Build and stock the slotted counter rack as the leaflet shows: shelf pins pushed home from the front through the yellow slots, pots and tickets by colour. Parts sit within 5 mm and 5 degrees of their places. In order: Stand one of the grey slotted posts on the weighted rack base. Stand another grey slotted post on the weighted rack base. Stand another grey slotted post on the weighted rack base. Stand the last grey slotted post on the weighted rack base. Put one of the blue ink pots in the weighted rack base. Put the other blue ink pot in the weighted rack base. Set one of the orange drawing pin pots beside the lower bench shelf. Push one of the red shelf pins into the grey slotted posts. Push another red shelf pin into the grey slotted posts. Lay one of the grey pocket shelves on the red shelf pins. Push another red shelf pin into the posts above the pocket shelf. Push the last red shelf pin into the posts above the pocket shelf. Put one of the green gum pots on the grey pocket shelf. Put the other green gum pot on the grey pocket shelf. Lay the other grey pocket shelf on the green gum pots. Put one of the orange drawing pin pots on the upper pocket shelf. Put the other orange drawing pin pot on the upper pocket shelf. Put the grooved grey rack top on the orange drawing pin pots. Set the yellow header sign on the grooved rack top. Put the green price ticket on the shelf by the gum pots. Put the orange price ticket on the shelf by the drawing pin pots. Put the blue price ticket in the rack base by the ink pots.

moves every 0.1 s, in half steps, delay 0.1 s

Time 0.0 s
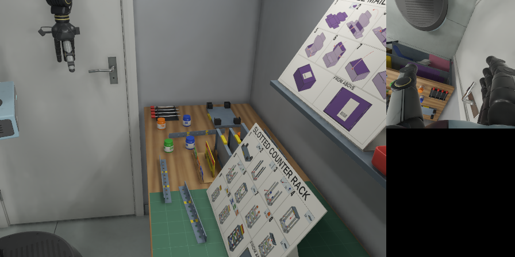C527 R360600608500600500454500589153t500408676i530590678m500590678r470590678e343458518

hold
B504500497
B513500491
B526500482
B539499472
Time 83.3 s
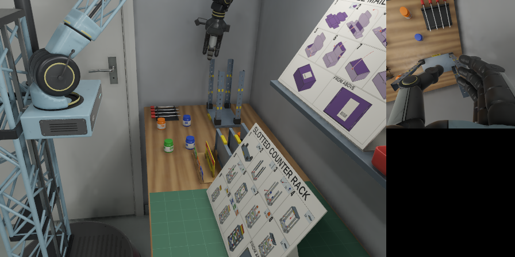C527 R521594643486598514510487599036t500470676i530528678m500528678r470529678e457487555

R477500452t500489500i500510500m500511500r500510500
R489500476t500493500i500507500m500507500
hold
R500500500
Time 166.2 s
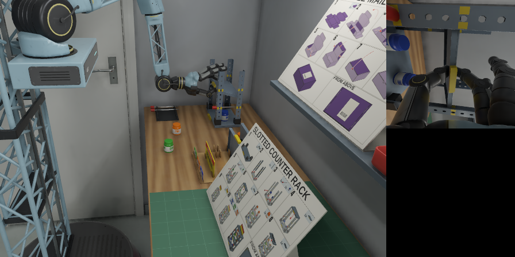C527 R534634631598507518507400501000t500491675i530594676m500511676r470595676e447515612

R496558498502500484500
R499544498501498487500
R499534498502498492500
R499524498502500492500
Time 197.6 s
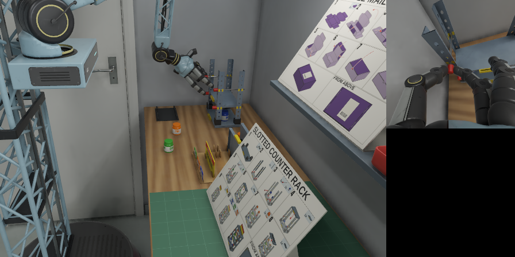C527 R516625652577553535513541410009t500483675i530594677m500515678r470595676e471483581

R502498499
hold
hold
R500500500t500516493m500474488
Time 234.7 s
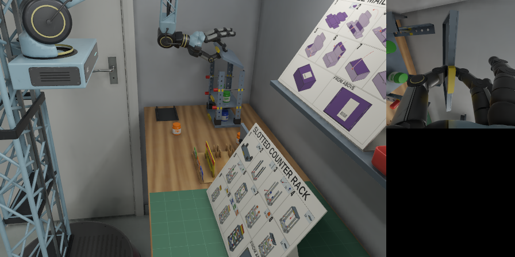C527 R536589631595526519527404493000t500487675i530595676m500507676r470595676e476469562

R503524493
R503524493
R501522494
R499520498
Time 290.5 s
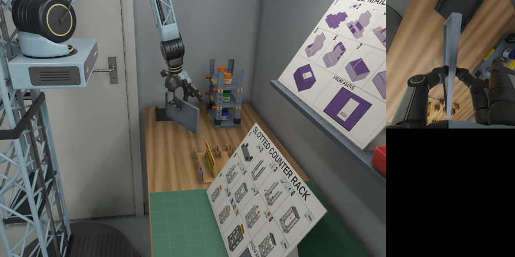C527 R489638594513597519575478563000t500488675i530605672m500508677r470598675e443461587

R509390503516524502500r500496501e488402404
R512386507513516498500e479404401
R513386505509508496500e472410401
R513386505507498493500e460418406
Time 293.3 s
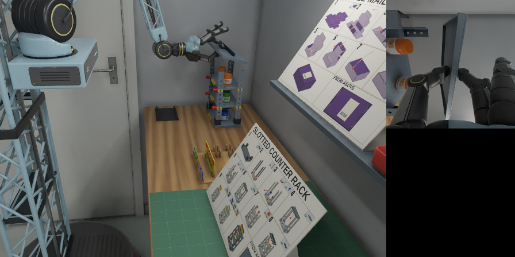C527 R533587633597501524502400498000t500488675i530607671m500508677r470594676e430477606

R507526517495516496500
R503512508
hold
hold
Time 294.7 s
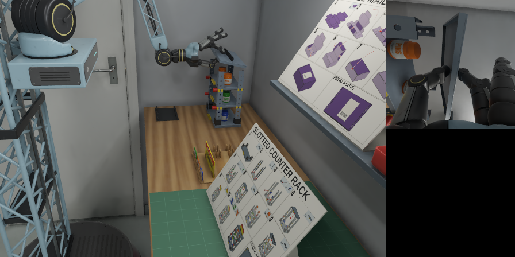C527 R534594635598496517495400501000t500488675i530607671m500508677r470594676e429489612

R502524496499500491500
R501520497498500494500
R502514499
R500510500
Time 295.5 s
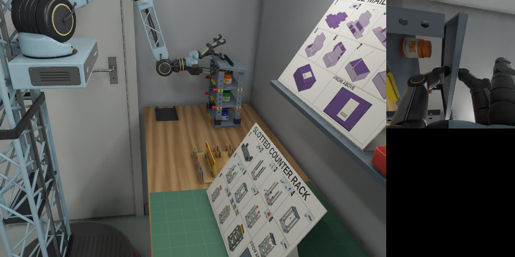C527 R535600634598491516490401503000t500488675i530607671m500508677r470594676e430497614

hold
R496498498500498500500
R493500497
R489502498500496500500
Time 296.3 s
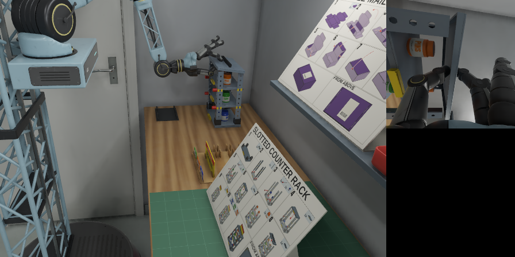C527 R532602634598492519491400503000t500488675i530607671m500508677r470594676e430497615

R497510499
R497504499
hold
hold
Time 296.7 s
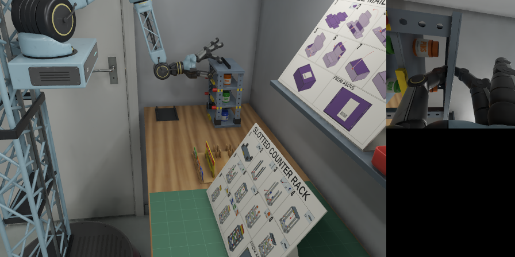C527 R532604634598492519491400503000t500488675i530607671m500508677r470594676e430499616

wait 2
R502500499498500501500
R503502501
hold
R502502499
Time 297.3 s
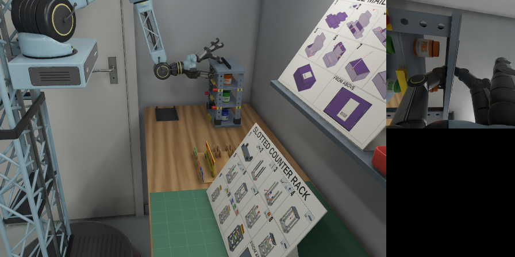C527 R532604634598492519491400504000t500488675i530607671m500508677r470594676e430499616

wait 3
Rt500511495m500483492
R499504498t500499500m500499500
Rm500501500
R499504498t500499500
R500504500t500499500m500499499
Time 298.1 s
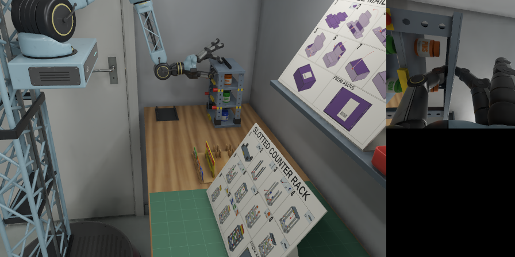C527 R532605634598492519491400504000t500487675i530607671m500511678r470594676e430500616

R500504500t500498500i500501499m500499499r500502499
Rt500495500i500502499m500503499r500504498
Rt500490501i500507495m500508499r500514493
Rt500489501i500514490m500511499r500522488
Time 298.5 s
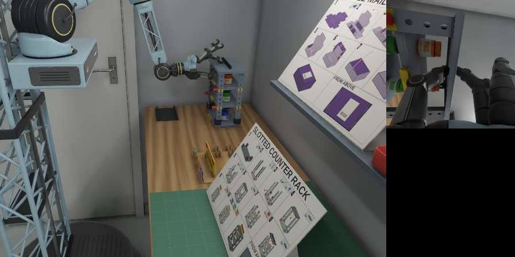C527 R532605634598492519491400504008t500484675i530607671m500515678r470597675e430500616

Rt500492501i500510493r500519488
Rt500496500i500509493m500504500r500514490
Ri500506494r500508493
R497500499i500505496m500499501r500506495
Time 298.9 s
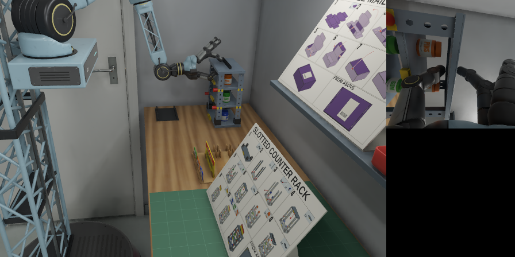C527 R532605634598492519491400504026t500475676i530619662m500524678r470621660e430500616

R492500498i500505496
R478500496m500499500r500505496
R464500493r500503497
R446500491499500503500i500502498
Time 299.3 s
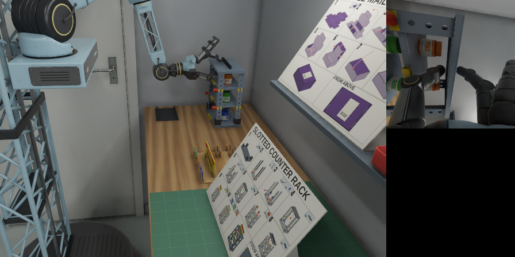C527 R530606633598492519491400504025t500475676i530623658m500523678r470624658e429499616

R433504483498502504500t500501500m500498500e464484507
R436508463493504512500t500504500m500496500e470470499
R450514440489504522500t500505499i500498502m500492498r500498502
R472522413481506537500t500500501i500500499m500499500r500500501
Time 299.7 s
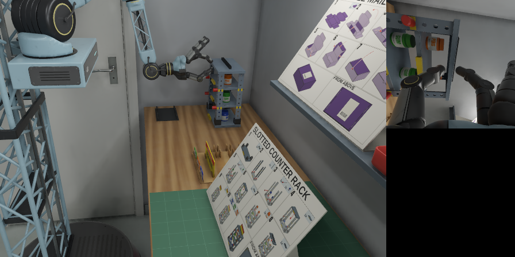C527 R517607628598498519497400507020t500477675i530625657m500520678r470625657e423493615

R491530390475508546500t500502501i500500499m500500501
R502536378475510553500t500506498i500498502m500491497r500498501
R506540370476510557500t500501500i500501499m500500501r500500499
R508542366479510558500m500502501r500503497
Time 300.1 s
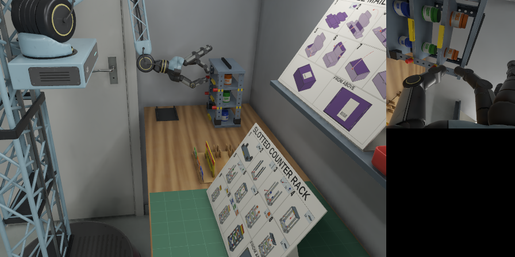C527 R515613609596527513524405520014t500479676i530624657m500517677r470623659e430480607

R510542365483510557500t500498501r500503497
R510542368488510557500
R509540371491510554500i500503497r500503497e576444405
R510536380494510548500i500503497r500503497e566460416
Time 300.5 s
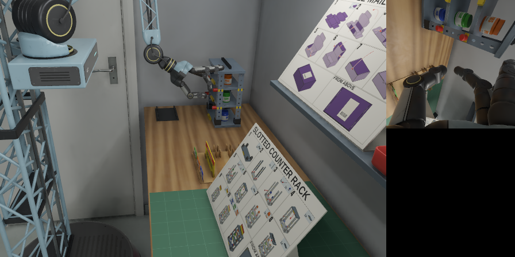C527 R516624579576565500562427529016t500479676i530619662m500518678r470619662e448463586

R509534392498508543500i500503497r500503497e566472416
R508532401498508540500i500503497r500503497e571478408
R508530405500506536500i500503497r500503497e575482403
R508528412502506532500e570488404
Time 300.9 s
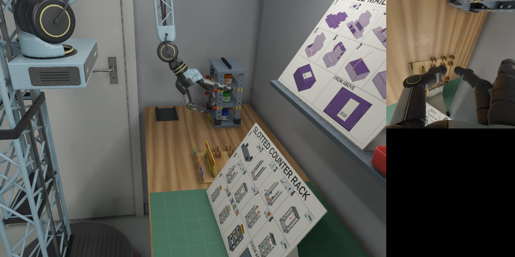C527 R517631557555584495582448526016t500479676i530617664m500518678r470617664e462459568

R509526417504506531500i500505496r500505496e561496412
R507524421505506528500e557498416
R506524423505504525500i500506495r500506495e557502413
R506524426506504523500i500505496r500505496e556506404
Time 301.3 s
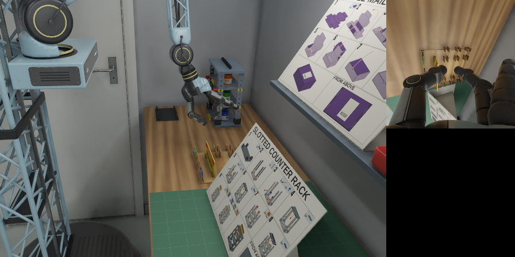C527 R518636543539592495590463523016t500479676i530619662m500518678r470619662e471459556

R508524429506504523500i500504496r500504496e553506396
R507522435506502520500i500503497e548506393
R506520441506502520500e544508390
R504520442505502518500e540510388
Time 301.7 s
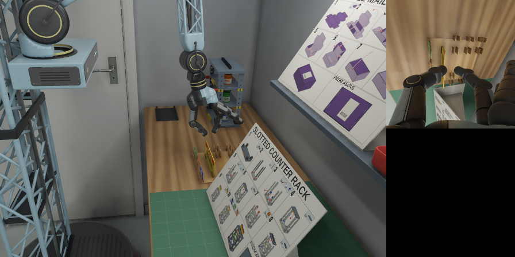C527 R519641529524597497595477520016t500479676i530623658m500518678r470623658e482460537

R505518446506502515500r500501499e534512390
R502516453507502514500e527512397
R502510467505502511500
hold
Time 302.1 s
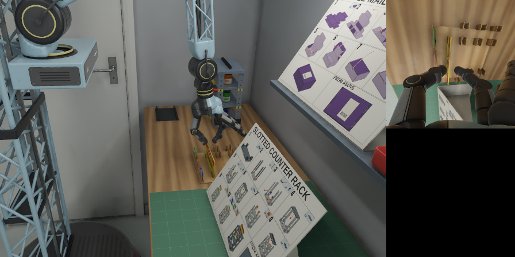C527 R520645517512599501598488518016t500479676i530624657m500518678r470624657e489463514

R501502494
hold
hold
hold
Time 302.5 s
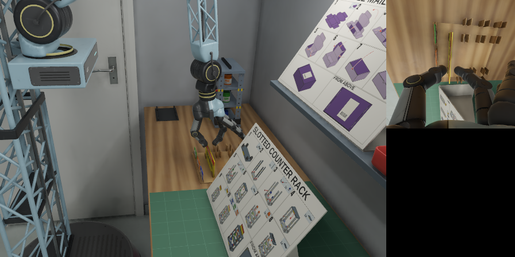C527 R520646516510599502598489517016t500479676i530624657m500518678r470625657e490463511

R501506502
R502516503
R505532504
R505544504498500501500
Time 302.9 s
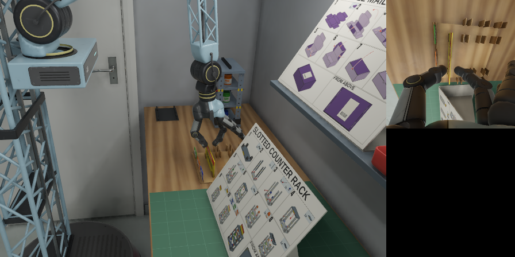C527 R520648516510599502598489517016t500479676i530624657m500518678r470625657e492466512

R504550502
R504548502
R500536500
R500522500
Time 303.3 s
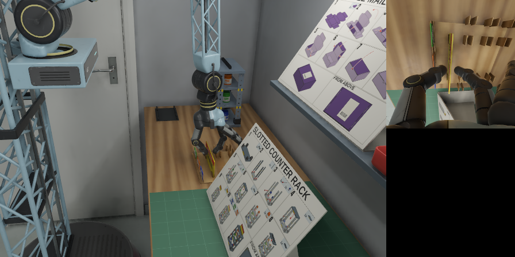C527 R521658517510600501598490517016t500479676i530624657m500518678r470625657e497475516

hold
R500502500
hold
Rt500502500m500498500
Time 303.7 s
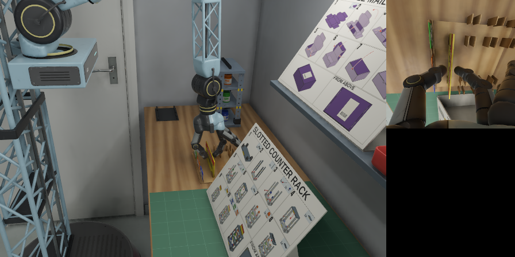C527 R521660517510600501598490517016t500479676i530624657m500518678r470625657e497476517

Rt500505500m500495500
Rt500505500m500495500
Rt500505500m500494500
Rt500505500m500494500
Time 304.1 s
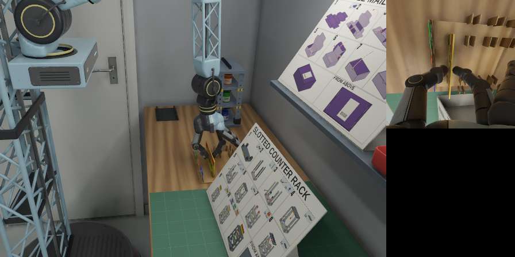C527 R521660517510599501598490517008t500483676i530624657m500514678r470625657e497476517

Rt500505500m500494500
Rt500505500m500495500
Rt500504498m500493497r500499501
Rt500512494i500495505m500480489r500495504
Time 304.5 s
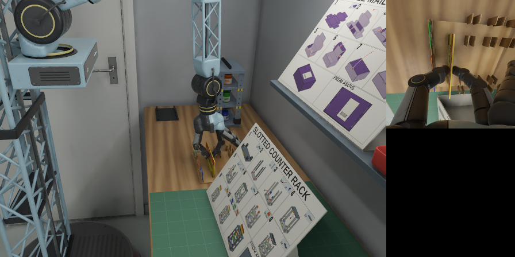C527 R521659517510599501598490517000t500487676i530624657m500510679r470624657e497476517

Rt500519489i500493506m500468481r500493506
Rt500522488i500493506m500466479r500492506
R500498500i500492506r500492506
R500492500i500492506r500492506
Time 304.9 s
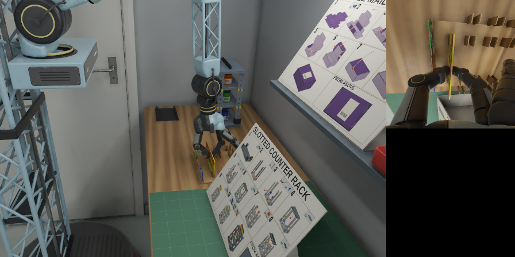C527 R521659517510599501598490517000t500489675i530616664m500508678r470616664e497476517

R501482502i500492506r500492505
R502460511i500492505r500492505
R503440522i500493504r500492505
R508418543i500495503r500492505
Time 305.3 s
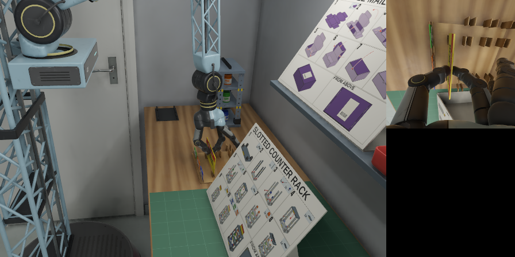C527 R521654518510599501598490517000t500489675i530607670m500508678r470607669e495472516

R510404561i500494503r500492504
R514392578500502500500i500494503r500492504e431418530
R515388586e426420533
R517386593i500495502r500496502
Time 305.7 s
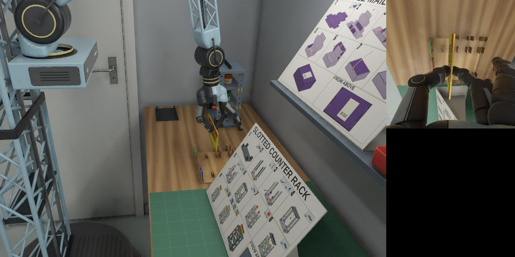C527 R524631533511599501598489516000t500489675i530600674m500508678r470597675e480453521

R517388593
R516388591i500496502
R516388591
R518386591
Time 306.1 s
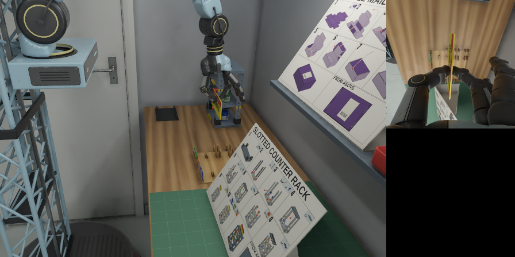C527 R527608552511599501598489516000t500489675i530595676m500508678r470595676e465440526

R518388591
R518396594
R518408601500502500500
R520430612
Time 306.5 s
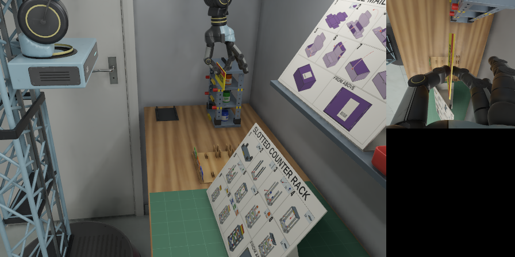C527 R530586571511599501598489516000t500489675i530595677m500508678r470595676e454433530

R523454622
R527478632
R528492641
R527500643502500499500
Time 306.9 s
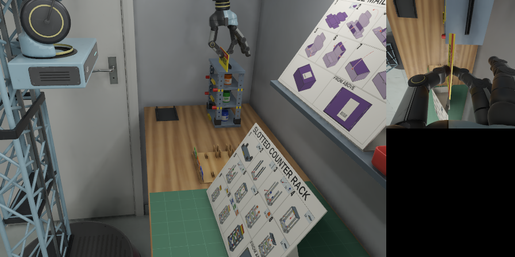C527 R535580598510599500598490515000t500489675i530595677m500508678r470595676e456439542

R526500642e530554566
R524500631
R521500614
R516500584
